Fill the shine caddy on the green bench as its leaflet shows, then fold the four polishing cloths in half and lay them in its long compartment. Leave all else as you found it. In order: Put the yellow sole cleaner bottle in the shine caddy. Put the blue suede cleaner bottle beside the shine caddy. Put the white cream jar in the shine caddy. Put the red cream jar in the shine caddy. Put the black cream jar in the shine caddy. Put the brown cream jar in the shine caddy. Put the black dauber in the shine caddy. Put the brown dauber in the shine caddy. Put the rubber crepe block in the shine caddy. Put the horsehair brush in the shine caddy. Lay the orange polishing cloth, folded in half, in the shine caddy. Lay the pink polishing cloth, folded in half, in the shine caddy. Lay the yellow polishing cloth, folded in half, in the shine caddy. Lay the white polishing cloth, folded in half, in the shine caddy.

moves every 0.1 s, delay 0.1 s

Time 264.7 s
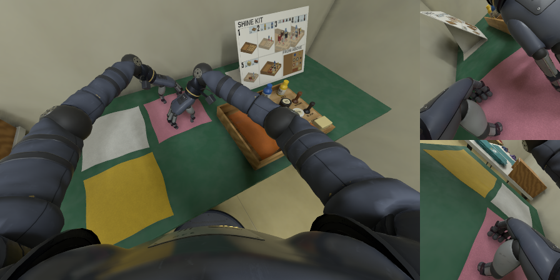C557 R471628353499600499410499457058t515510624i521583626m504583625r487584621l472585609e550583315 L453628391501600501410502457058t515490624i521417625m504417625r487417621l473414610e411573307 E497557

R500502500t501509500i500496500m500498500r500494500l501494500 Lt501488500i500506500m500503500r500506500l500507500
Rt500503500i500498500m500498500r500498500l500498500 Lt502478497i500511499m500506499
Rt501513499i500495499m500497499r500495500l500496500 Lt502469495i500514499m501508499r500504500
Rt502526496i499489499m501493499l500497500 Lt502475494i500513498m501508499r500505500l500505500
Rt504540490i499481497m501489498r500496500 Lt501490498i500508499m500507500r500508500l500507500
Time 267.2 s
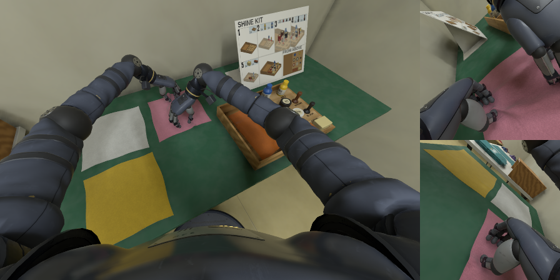C557 R471628353498600500410498457031t515524624i521569625m504571625r487569622l472571609e550583315 L453628391502600501410502457023t515470623i521433625m504430624r487430622l472428610e411573307 E497557

Rt500501500i500499500m500497500r501500500l501500500 Lt500503501i500499501m500502501r500502500l500502499
Rt500508499i500496500m500498500r500497500l500497500 Lt501495500i500502500m500501500r500506500l500506500
Rt500498500i500499500m500498500r500501500l500501500 Lt501487497i500506498m500503499
Rt501511498i500495499m500498500r500496500l500496500 Lt501485496i500508498m500503499r500504500l500504500
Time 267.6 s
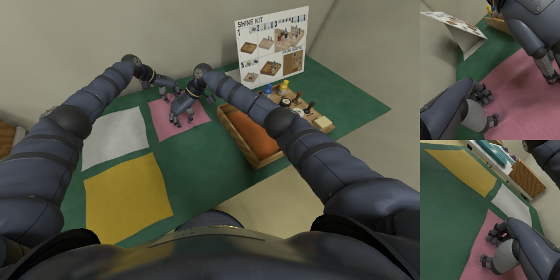C557 R471628353498600500410498457029t515525624i521568625m504569625r488568622l473570609e550583315 L453628391502600501410502457027t515473624i521431626m504431625r487431622l472430609e411573307 E497557

Rt500502500i500499500r500499500l500499500 Lt501486496i500507498m500504499r500503500l500502500
Rt500507499i500497500r500496500l500496500 Lt502484494i500509497m500506498l500502500
Rt501519494i500490497m500495498r500497500l500497500 Li500508498r500502500l500502500
Rt503532487i499483494m500491497r500497500l500496500 Lt500495499i500504500m500503500r500502500l500502500
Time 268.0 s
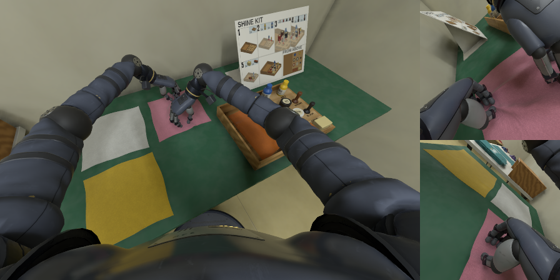C557 R471628353498600500410498457022t516529623i521564625m504567625r488564622l472566610e550583315 L453628391502600501410502457001t517455619i521441623m504436623r487437622l472434609e411573307 E497557

Rt504532485i499483493m500490496r500497500 Lt500495498i500506499m500502500r500502500l500502500
Rt503521489i499487495m500492497r500497500l500497500 Lt501493497i499507498m500503500r500503500l500503500
Rt499484508i501505503m500503503r500497500l500496500 Lt501489495i499509497m500504499r500503500l500503500
Rt499486508i501503503m500503504r500495500l500494500 Lt503477488i499517494m500507498
